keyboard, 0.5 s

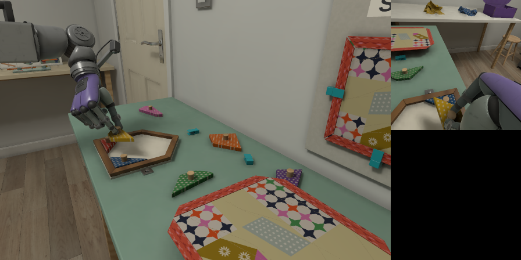R -189 222 531, 49 87 6, -11 13 -99, 0, tips 16 36 122, 16 60 122, 7 33 74, -8 30 66, -17 31 59. Base. Camera 299, 0 40 92, 100 0 0

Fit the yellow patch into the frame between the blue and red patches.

> a3 f22 s2 e1 thumb -1 -3 1 index 0 3 1 middle 0 0 4 ring 0 0 2 little 0 0 2
